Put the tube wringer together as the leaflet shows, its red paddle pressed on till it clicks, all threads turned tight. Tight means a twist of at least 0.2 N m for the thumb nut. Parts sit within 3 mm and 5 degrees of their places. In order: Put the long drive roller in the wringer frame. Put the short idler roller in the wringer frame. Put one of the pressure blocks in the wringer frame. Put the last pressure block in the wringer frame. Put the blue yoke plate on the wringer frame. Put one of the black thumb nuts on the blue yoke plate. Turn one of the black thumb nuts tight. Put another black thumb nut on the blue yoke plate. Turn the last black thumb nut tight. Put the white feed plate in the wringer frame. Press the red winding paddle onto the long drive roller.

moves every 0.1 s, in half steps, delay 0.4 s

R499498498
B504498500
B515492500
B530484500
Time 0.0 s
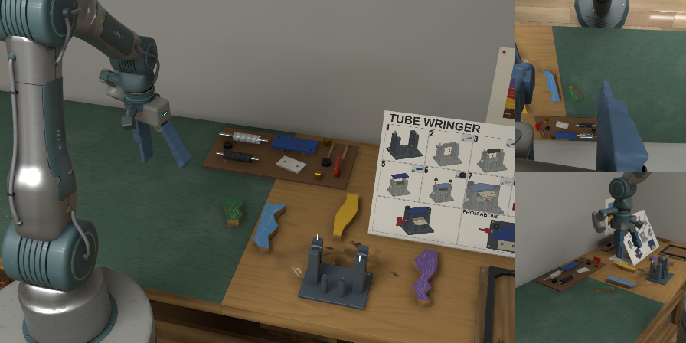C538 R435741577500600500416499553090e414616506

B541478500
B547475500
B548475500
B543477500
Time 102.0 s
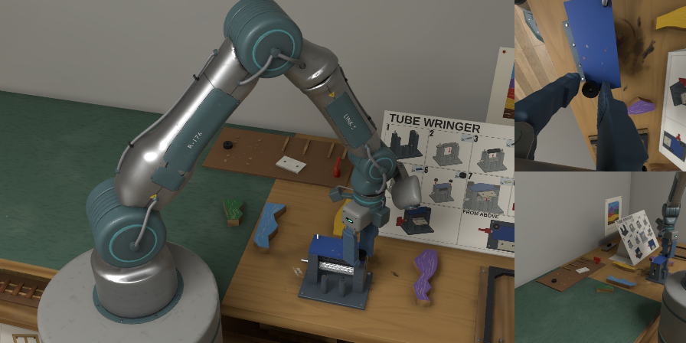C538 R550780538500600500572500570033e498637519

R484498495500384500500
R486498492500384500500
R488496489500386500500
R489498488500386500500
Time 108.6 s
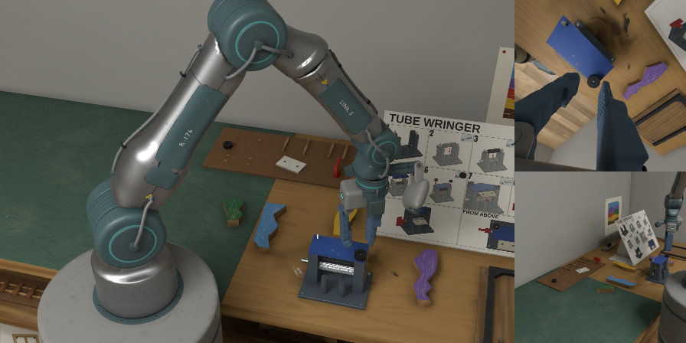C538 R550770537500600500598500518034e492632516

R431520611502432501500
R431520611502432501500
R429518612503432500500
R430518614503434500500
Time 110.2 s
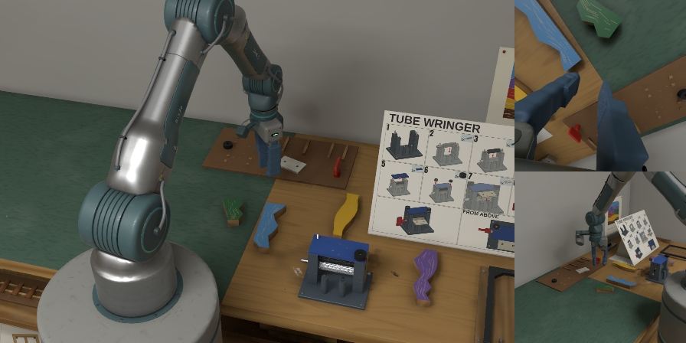C538 R497786626501600499455501589034e470649567

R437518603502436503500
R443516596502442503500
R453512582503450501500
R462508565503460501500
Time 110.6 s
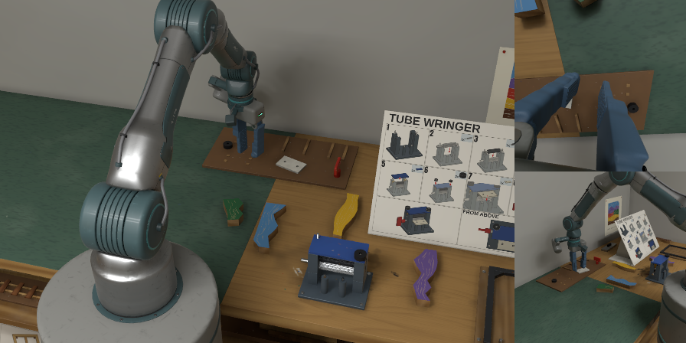C538 R485790647501600499422501562034e462661579

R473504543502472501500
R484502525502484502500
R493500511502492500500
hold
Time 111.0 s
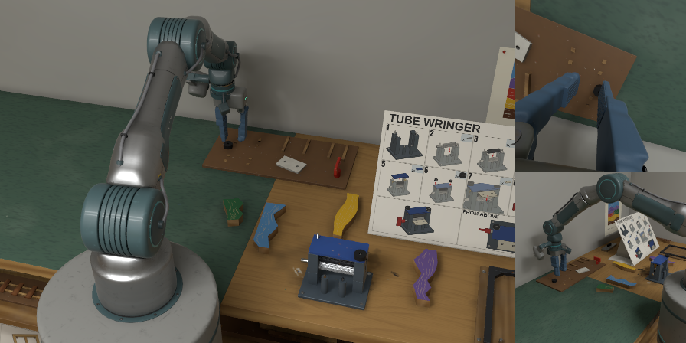C538 R471794669500600499402500520034e455677589

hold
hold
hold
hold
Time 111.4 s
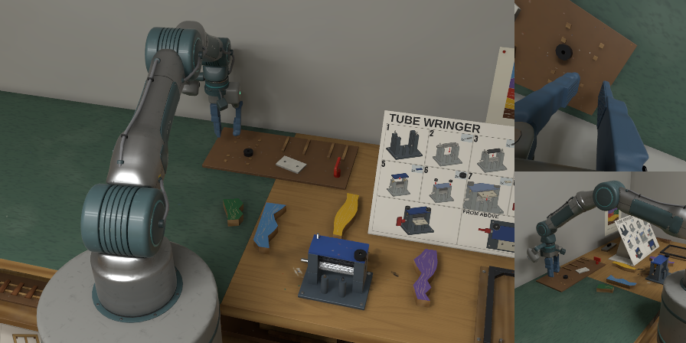C538 R468795675500600500400500509034e453684592

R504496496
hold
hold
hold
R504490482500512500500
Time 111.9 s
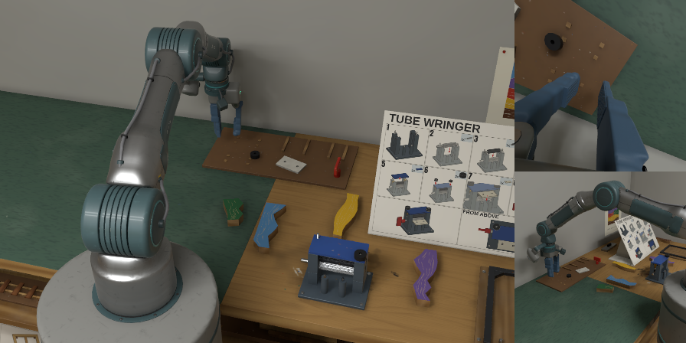C538 R468795675500600500400500510034e453684592

R511484465500528500500
R526478447502552500500
R540478440502570500500
R554488451500580500500
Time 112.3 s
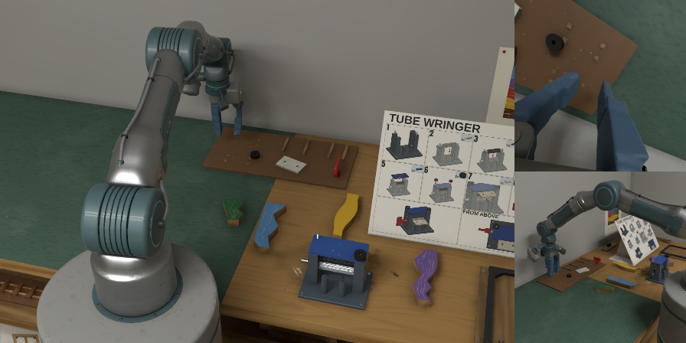C538 R469795674500600500401500510034e453684592

R562500472498582501500
R564514492498572501500
R556516506500556500500
R542514510501538498500
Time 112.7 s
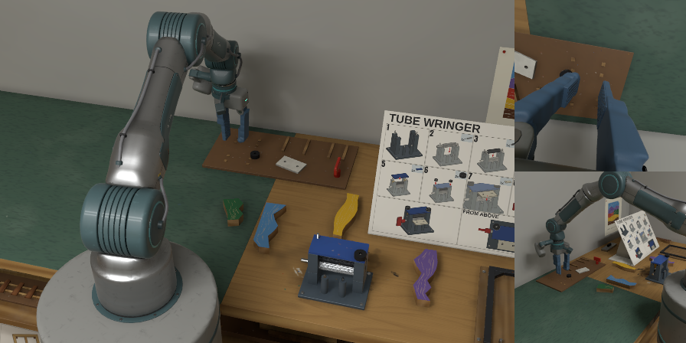C538 R475791664500600501413500549034e456673587

R527508507501526498500
R513502501
hold
hold
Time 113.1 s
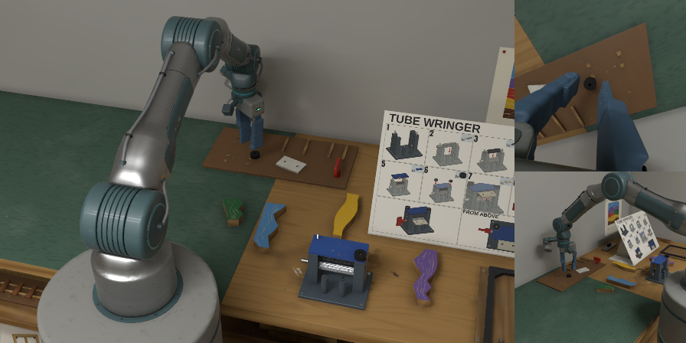C538 R487795663499600500446500584034e463676587

R499496497500500500500
hold
hold
hold
hold
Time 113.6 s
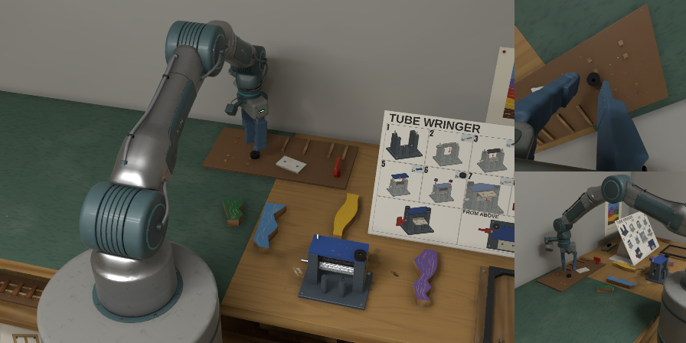C538 R490796664500600500452500588034e465679587

hold
R499498497
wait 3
R499510497
R499524497
R499536497
R501538498
R502532497
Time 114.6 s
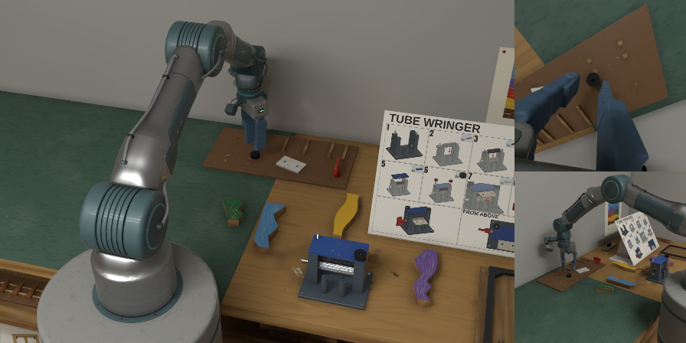C538 R490796664500600500453500588034e465679587

R503520495
R501508494
hold
hold
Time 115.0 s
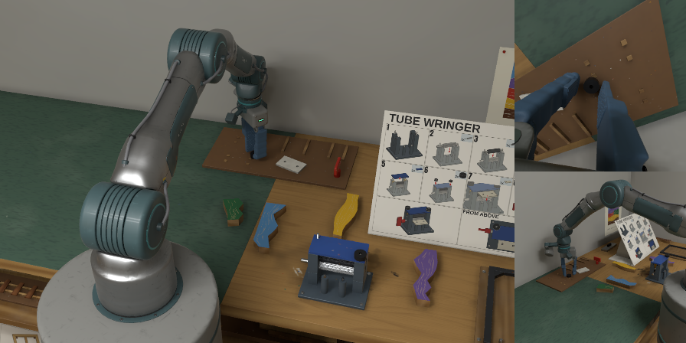C538 R490803664500600500453500588034e465684589

R501496498500500500480
hold
hold
R500498496
hold
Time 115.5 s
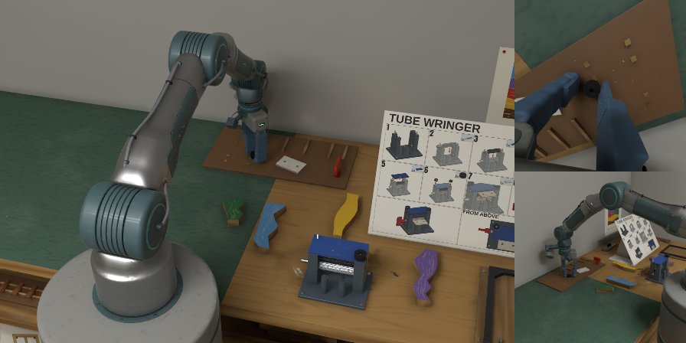C538 R490806664500600500453500588034e465686589

hold
hold
hold
hold
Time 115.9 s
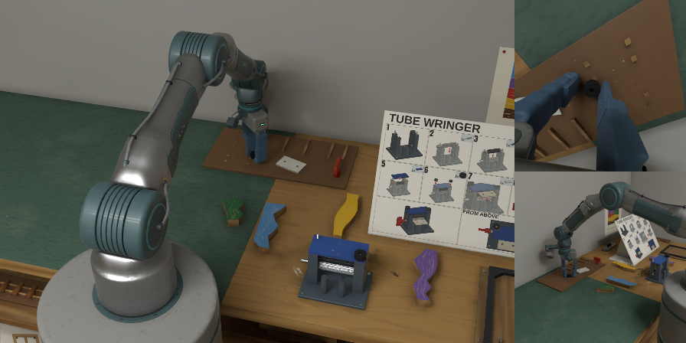C538 R490806664500600500453500588034e465686590

hold
R501480498
R501464494500498500500
R506446481500490500500
R511440460500476500500
R520446431500456500500
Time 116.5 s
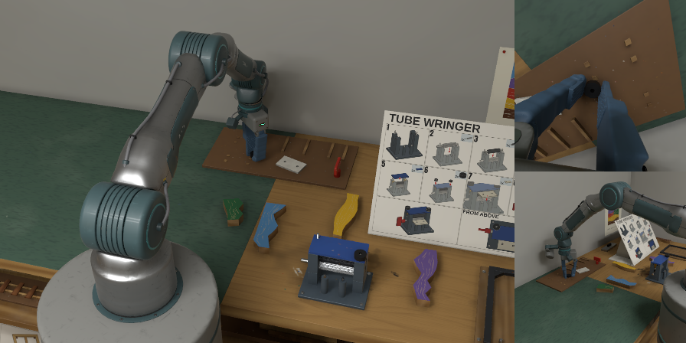C538 R490806664500600500453500588025e465686590

R531462403499438502500
R537470385499428502500
R538470383497426500500
R537470381497424500500
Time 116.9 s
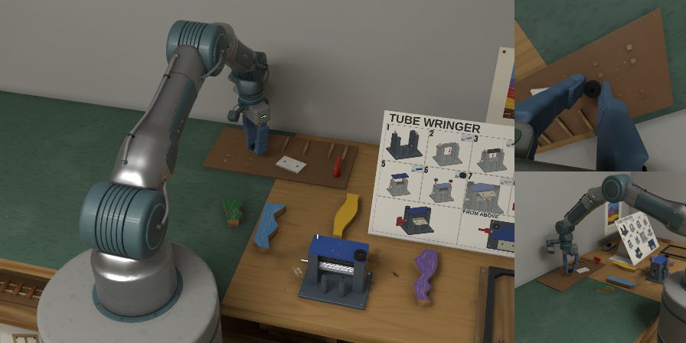C538 R491797660500600500445500584025e465676586

R536470381496424500500
R537470380496424501500
R536470380498424500500
R538472381498424500500
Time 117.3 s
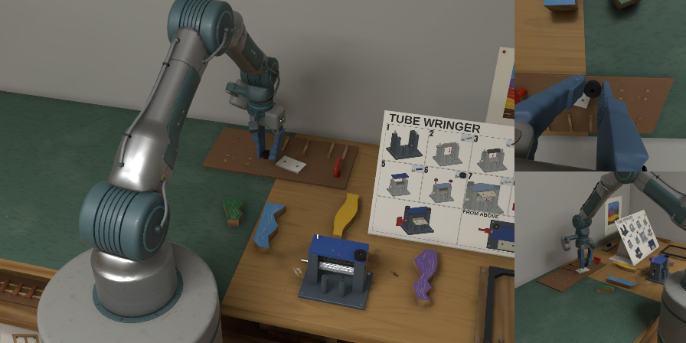C538 R498790639500600501412500548025e470659575

R536472380498422500500
R536472381496422499500
R536470381496424499500
R538470381497424501500
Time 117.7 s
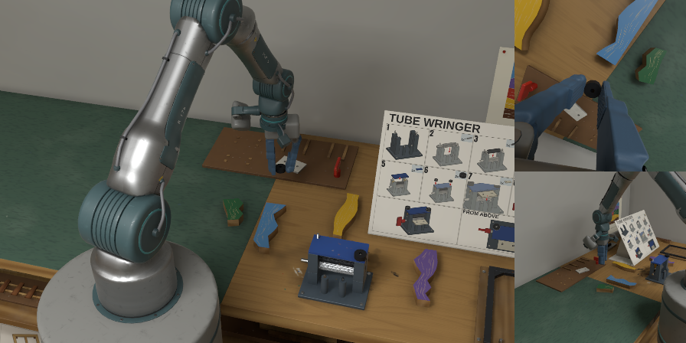C538 R506784614500600501400500494025e474645561

R537470383497424500500
R537470382499424499500
R535472385499426498500
R531474396497434499500
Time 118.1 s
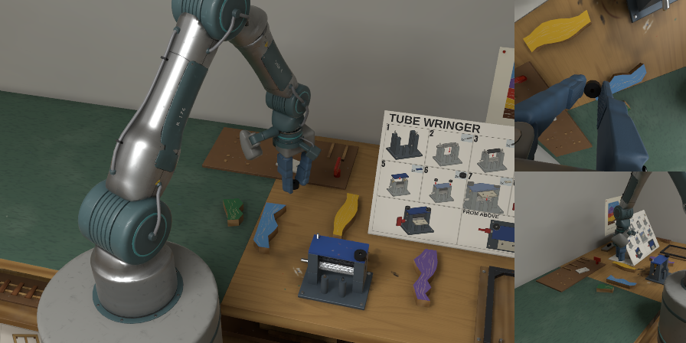C538 R513778589501600501419501442025e477636546

R528478412497442499500
R522488432498454499500
R514500449498466498500
R508512471498482498500
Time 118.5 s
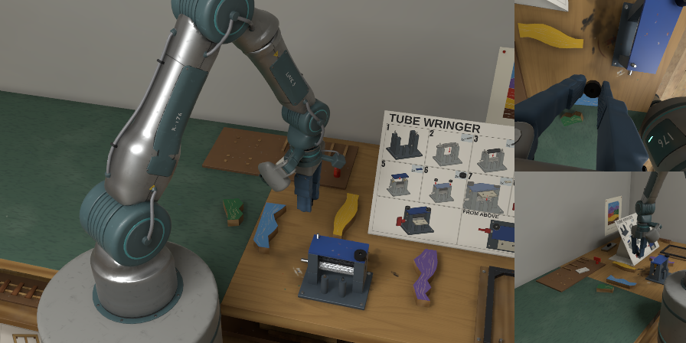C538 R521772565501600502462502408025e478629531

R504518488498492500500
R500512498
hold
hold
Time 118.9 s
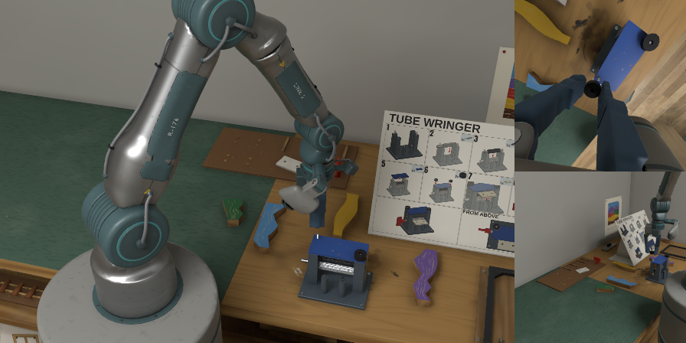C538 R525770550501600502496502400025e479626522

hold
hold
hold
hold
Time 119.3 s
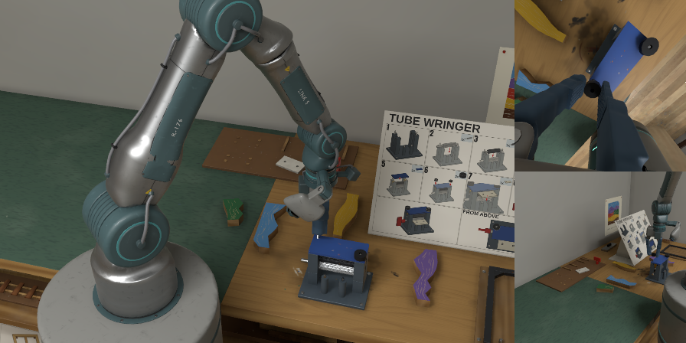C538 R526773549500600501499501400025e482627523

R496498502
hold
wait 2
R498508498
R498520498
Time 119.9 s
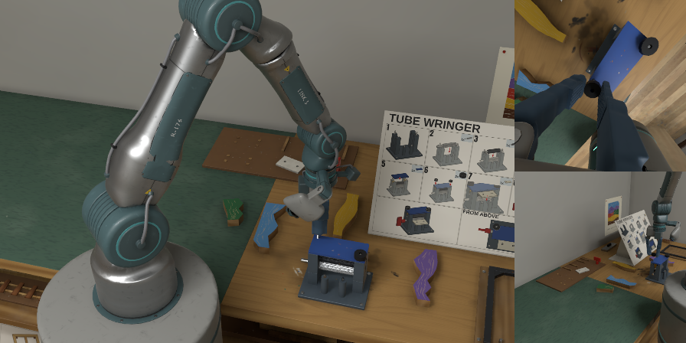C538 R526773549500600501499501400025e482627523

R498524500
R496520500
R496516500
R498512500
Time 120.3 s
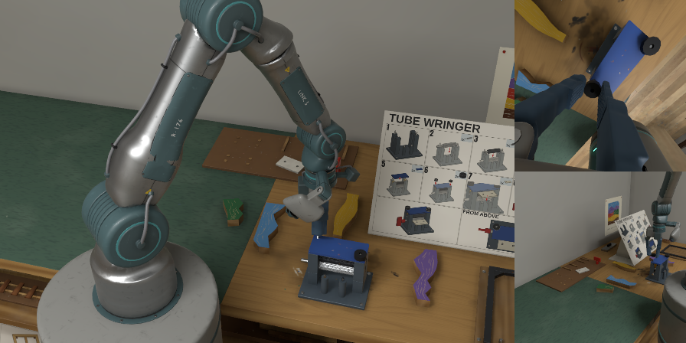C538 R526774549500600501499501400025e482628523

R498506500
hold
hold
R492498500502546500500
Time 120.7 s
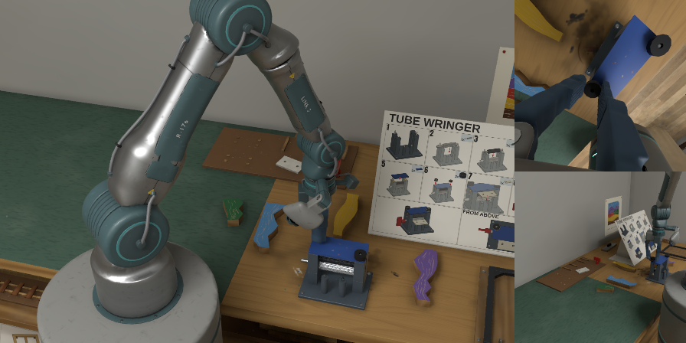C538 R526779549500600501499501400025e486630525

R486498502500592500500
R484498504500612500500
R486498507503612501500
R487498510503614501500
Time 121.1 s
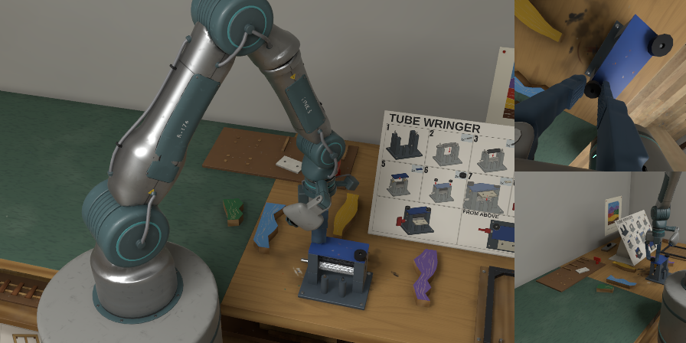C538 R526780549500600500496500400024e486631526

R490498509503614500500
R492498511503614500500
R494498513502614501500
R497498514502614500500
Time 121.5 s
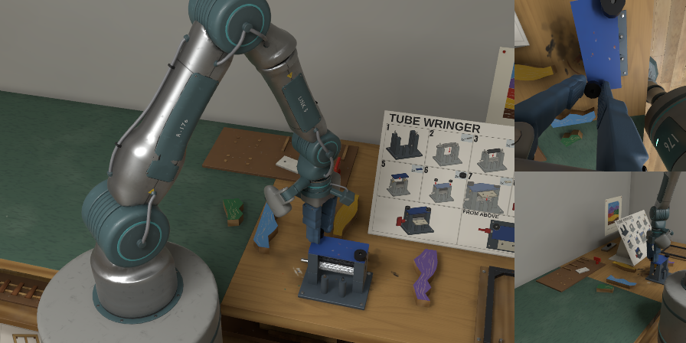C538 R524780550500600500425500434024e485631527

R500498514502614498500
R503498512502614498500
R505498511502616499500
R507496510502616499500
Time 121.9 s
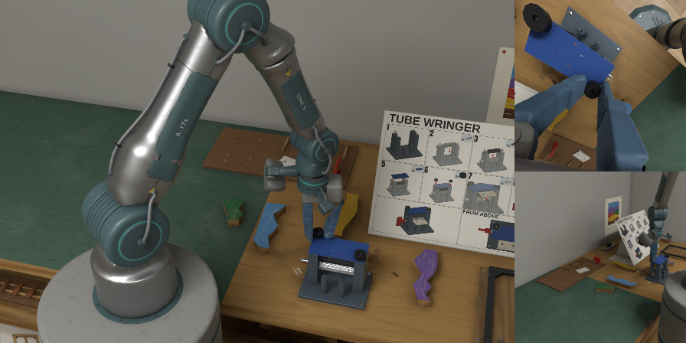C538 R523780552500600500401500512024e485631528

R510496507501616499500
R511496504501618498500
R512496502501620498500
R512496497500620498500
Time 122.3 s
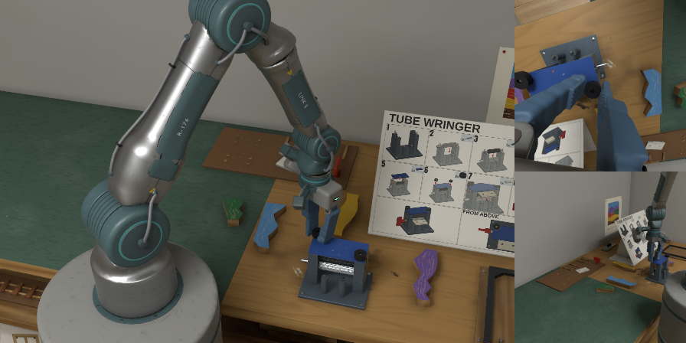C538 R524780554499600500442500582024e485631529

R511496494500618498500
R510496492499618498500
R508496490499620498500
R504496487499620499500
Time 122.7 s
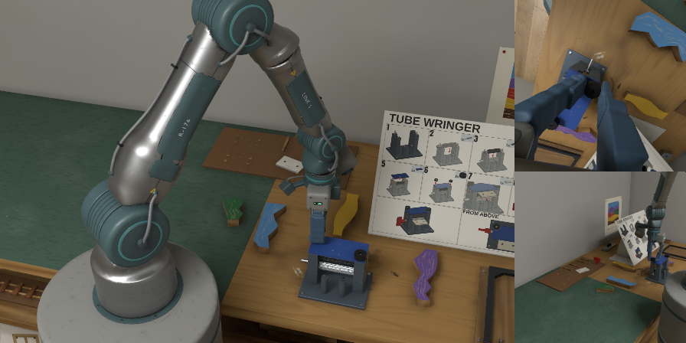C538 R526780555499600501525499597024e486632529

R501496487498620499500
R499496485498620499500
R496498485500620500500
R493498487500620502500
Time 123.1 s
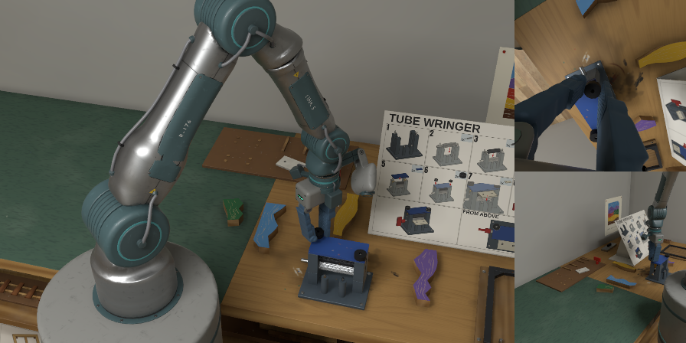C538 R529780553500600501590499543024e487633528

R492498488499610503500
R492498491498570501500
R496496496499528501500
hold
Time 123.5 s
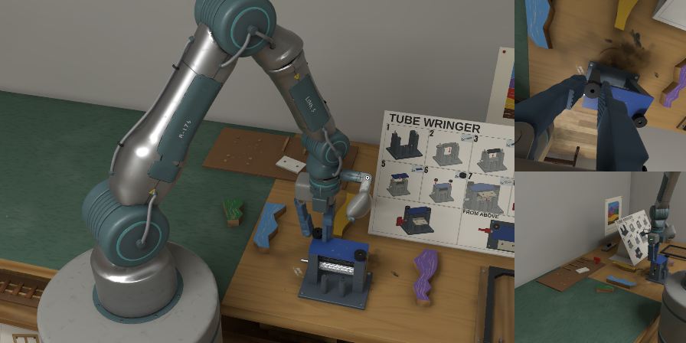C538 R529780551501600501591500459024e487632527

R497496497
R497498497502498501510
R497498497502498501509
hold
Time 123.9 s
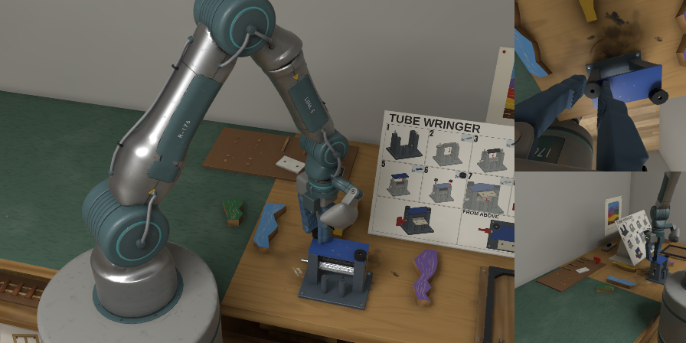C538 R528780550501600500566500425024e487632526

hold
R499496501500492500500
R502496504499454499500
R506496505499410499500
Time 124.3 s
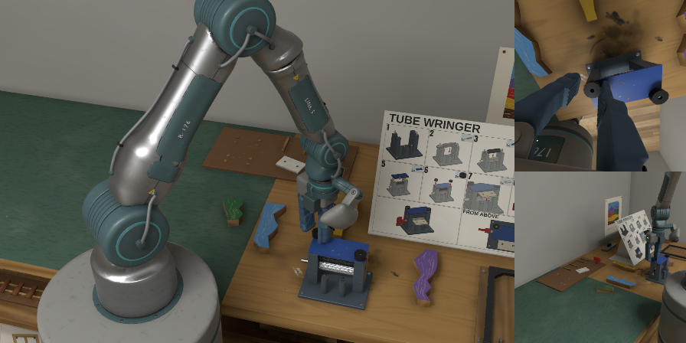C538 R528780549500600501566500425034e487632526

R506498510500386500500
R503498514500382500500
R498498515500382500500
R493498515500380500500
